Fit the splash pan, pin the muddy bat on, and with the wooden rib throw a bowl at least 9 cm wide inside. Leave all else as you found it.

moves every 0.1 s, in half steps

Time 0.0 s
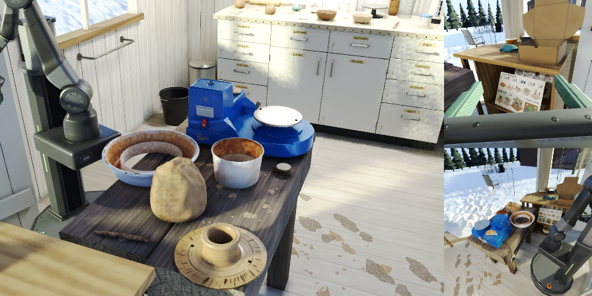C528 R287654603520507402402499480110e318565665

R503500499
B504503497
R502498501 B515509489
B529517480
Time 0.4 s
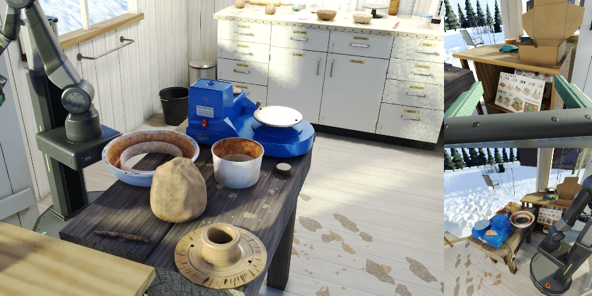C528 R290654604518507402402499482110e321565665

B540523473
B545526470
B542524471
B533519476
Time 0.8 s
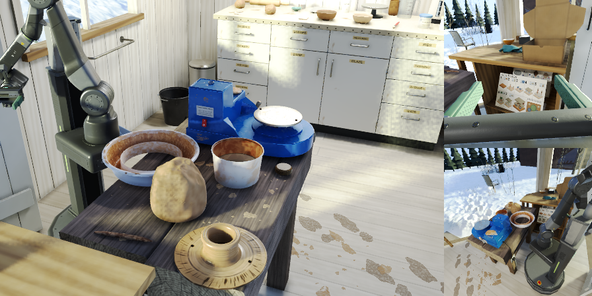C528 R306654605509507401400498491110e340565664

B520511485
hold
hold
hold
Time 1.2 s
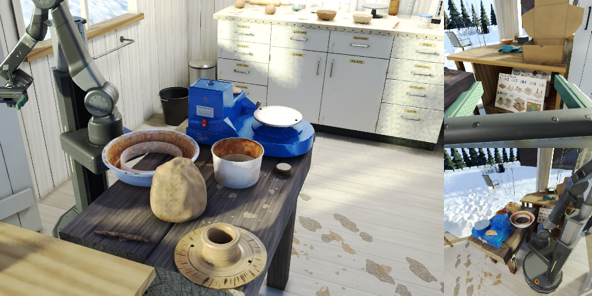C528 R307654605507507401400499493110e345565663

hold
hold
hold
hold
R512500490502496496500
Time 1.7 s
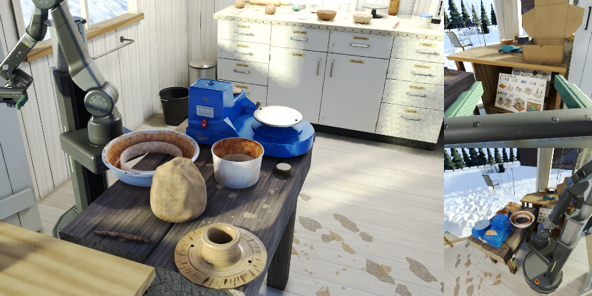C528 R307654605507507401400499493110e345565663

R524502476505490494500
R542504454510480489500
R560506437516470483500
R577508425520464479500
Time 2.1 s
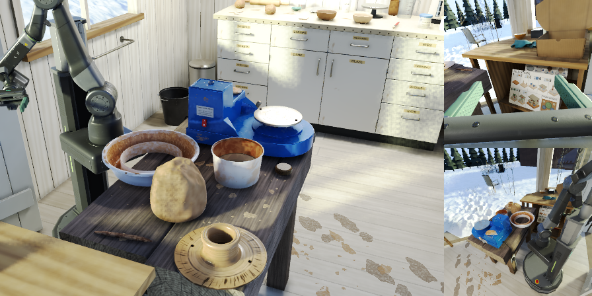C528 R315655596522513403403508479110e348565658

R589510425524462476460
R596510429527462478460
R601508433529462484460
R605506438530464486460
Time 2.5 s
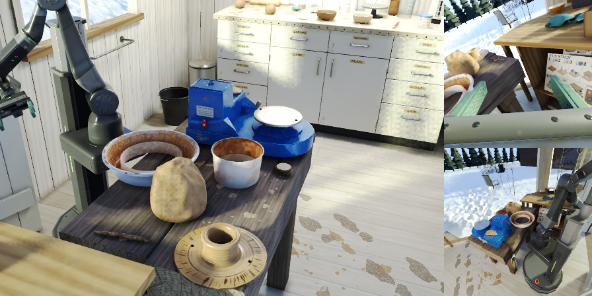C528 R335657580551525418415529456087e354564649

R608506446532466487463
R610506454531468492500
R612504459532468494500
R615502466533470497500
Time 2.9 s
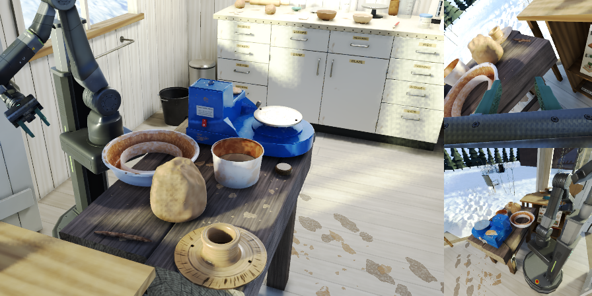C528 R359659569571538441430547446050e362563642

R614502472531472501500
R615500479528474503500
R614498485527476505500
R607496490524480506500
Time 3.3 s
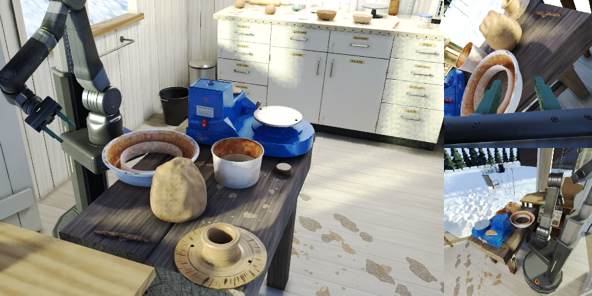C528 R384659564580550466440558445050e371562640

R592496496521482507500
R565496500513488505500
R539498503508494502500
R519498503
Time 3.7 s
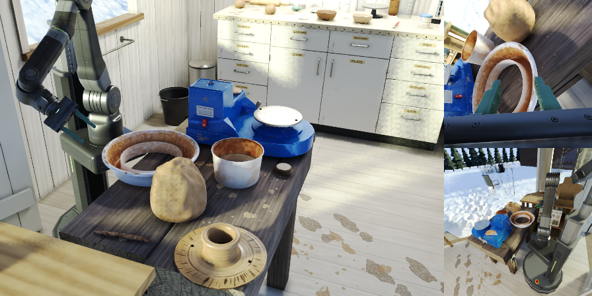C528 R399659563581556480443563447050e376562640

R506498501500498500500
hold
hold
hold
hold
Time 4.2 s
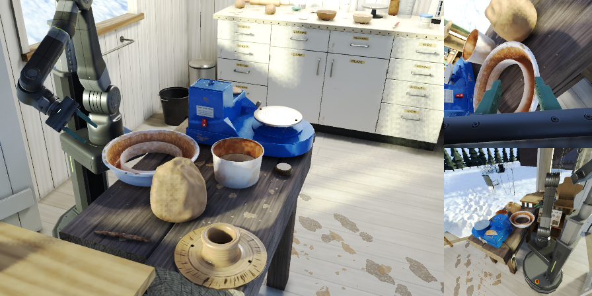C528 R399658563581556480444563446050e377562640

hold
R501498503
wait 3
R506510501
R512522499500500500497
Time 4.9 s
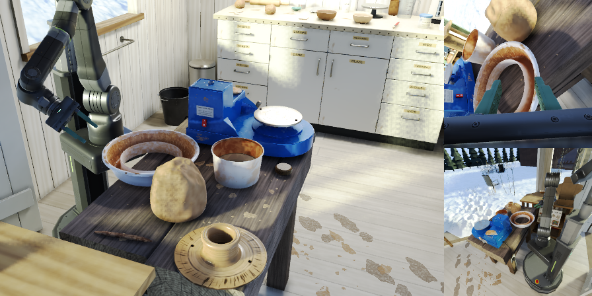C528 R400659564581556480444563446050e377562639

R520538497
R525554495
R531566493
R532570494500500500495
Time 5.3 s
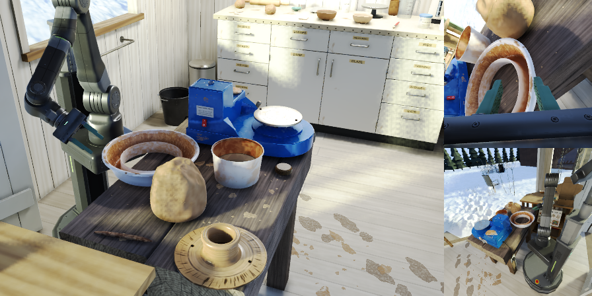C528 R405670562581556481444563446047e376564630

R531562493
R530550495
R530538495
R530530495
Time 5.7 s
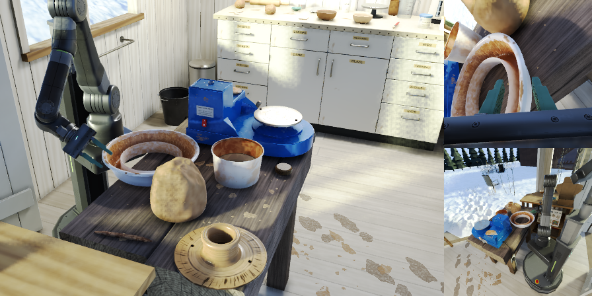C528 R411682561581556481444563446042e377568619

R528526494
R527524496
R524518497
R522514498
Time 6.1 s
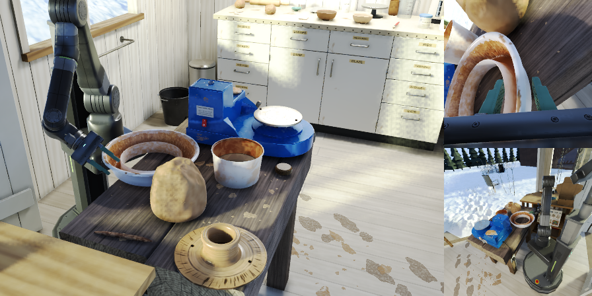C528 R417687559581556481444563446042e379571614

R512508499
hold
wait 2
R501498503500500500460
R501498503500500500460
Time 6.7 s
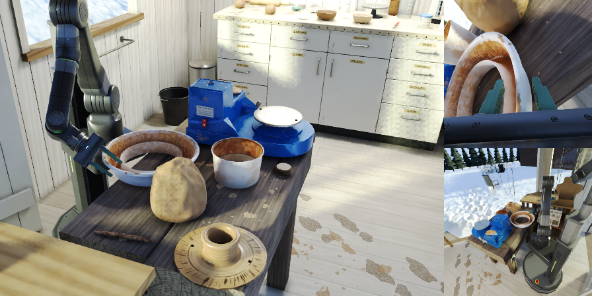C528 R418688559581556481444563446042e379572613

R502498501500500500460
hold
hold
R499500502499500502479
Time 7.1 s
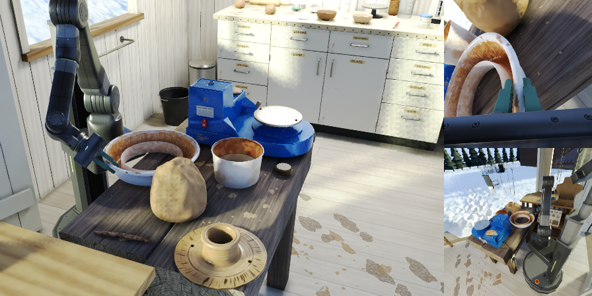C528 R419688559581556481444563447014e379572613

hold
hold
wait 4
R501494503
R501484503e500488500
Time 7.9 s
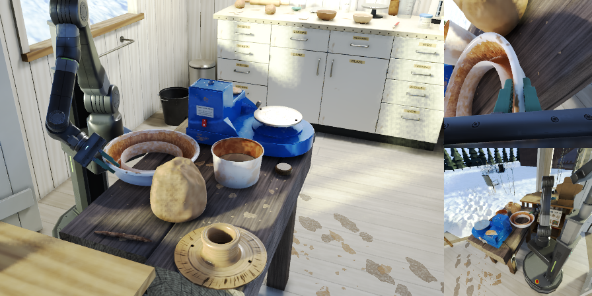C528 R419688559580556480443562447014e379571613

R501472503e499474497
R501460503e499462497
R501448503e499456502
R501440503505500494500e498454508
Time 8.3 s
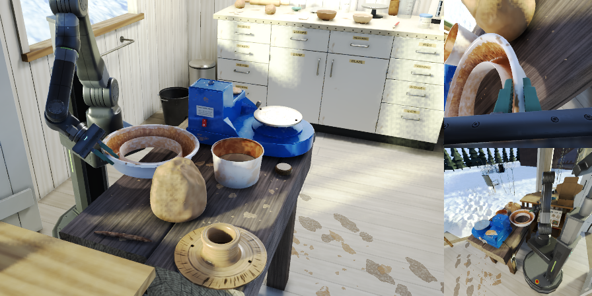C528 R418679559580557480443561445014e380563614

R501450503e498460504
R501462503e497464496
R499462502e497464496
R501460503e497462496
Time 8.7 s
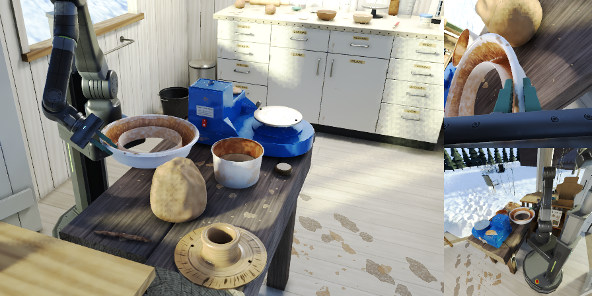C528 R418670559580556480443562446014e380555615

R500460504e499462497
R501462503e498464495
R501462503505500496500e498464495
R501460503e499462497
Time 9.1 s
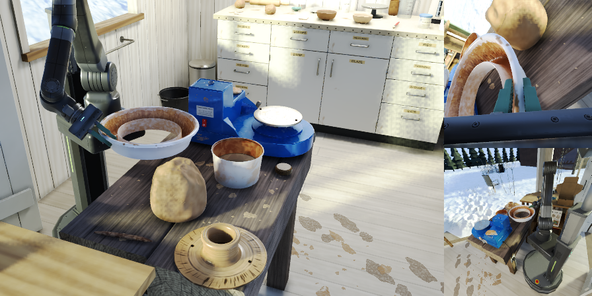C528 R418662559580556481443563447014e380547615

R501460503e498462499
R501462503e499464497
R501464503e498464495
R501470503e498466487
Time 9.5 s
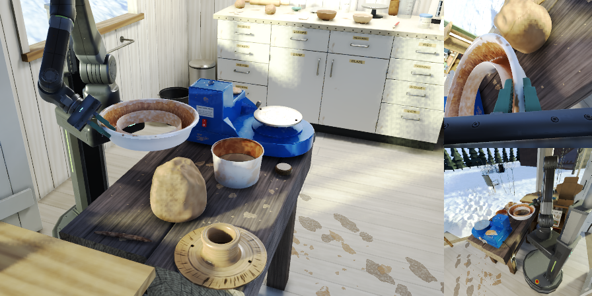C528 R419654559580556481443563447014e380539615

R500482504e496478486
Re498494490
hold
R501496503
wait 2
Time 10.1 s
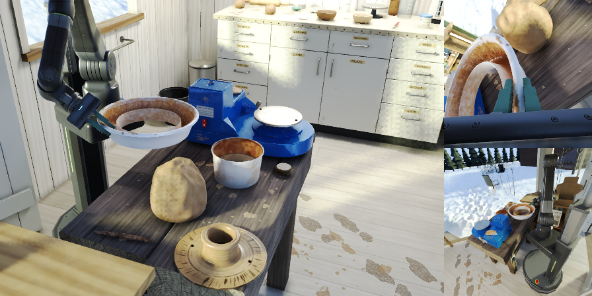C528 R418654559580556481443563447014e379536613

R505490498
R512480495503498495500
R525464486503492495500
R542446477505488496500
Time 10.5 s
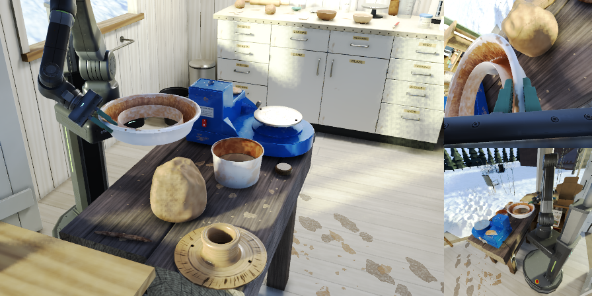C528 R422648556582556485446564445014e381536614

R560440468505486496500
R572444461503484495500
R584460456503482495500
R590478457502480496500
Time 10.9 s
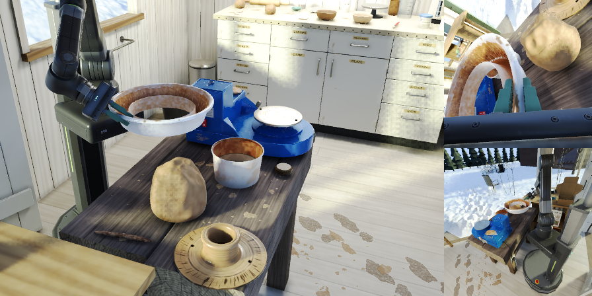C528 R439639547583555496455565439014e388536614

R594488459502480496500
R596492460502480496500
R596494460502480496500
R596494464502480496500
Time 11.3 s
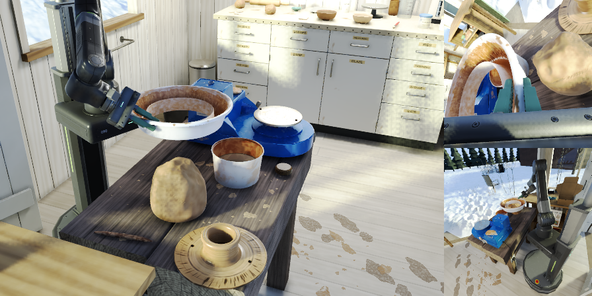C528 R460638538583555510465564432014e398543604

R597494470502480496500
R600494478502482496500
R601496488504482497500
R604496500504482497500
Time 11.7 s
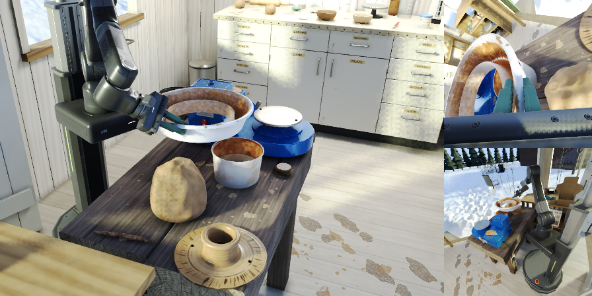C528 R482638533581555522476565428014e410552596

R605496510504482497500
R603498518502484496500
R602498524504484497500
R601498526504484497500
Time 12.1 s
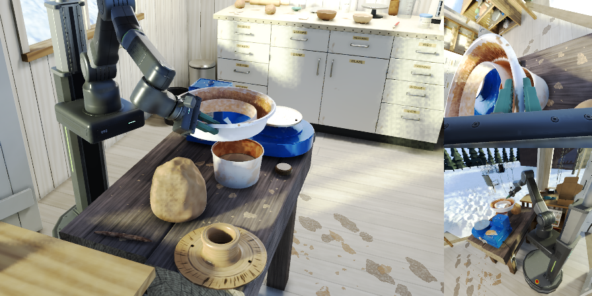C528 R505638536577554533486565425014e422560593

R601500526503484499500
R601500528503484499500
R601498528504486497500
R601498528504486497500
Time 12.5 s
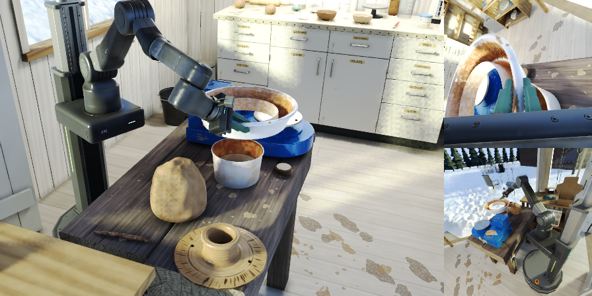C528 R527639542573555541495564423014e436571592

R598500533504484497500
R595502543504484497500
R588502555503486499500
R581500570503488499500
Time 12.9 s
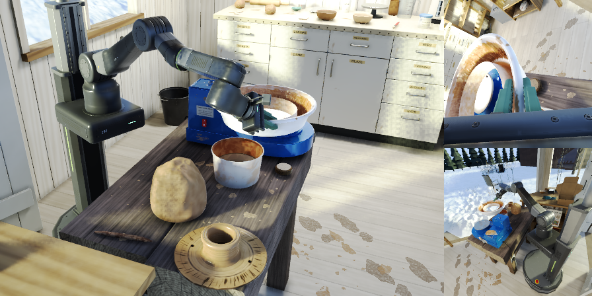C528 R548640552567555549504564423014e449583593

R571500580504488500500
R560500588505488498500
R551504592505490498500
R544504597504492500500
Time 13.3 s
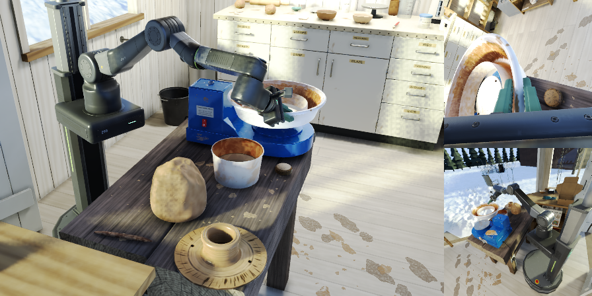C528 R561642571564554554511564424014e457585601

R540502600504492500500
R540500600504490500500
R537504594504490500500
R532508585504492500500
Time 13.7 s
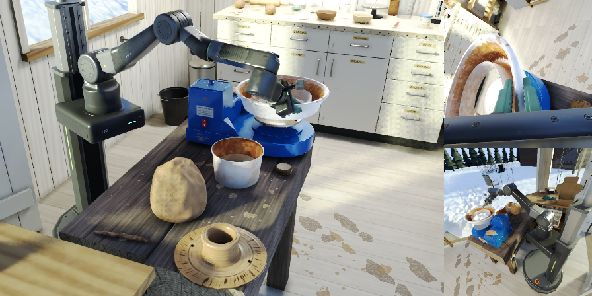C528 R570644591560554558516563424014e463582611

R519514567
R502526548506496501500
R490530528
R487526516
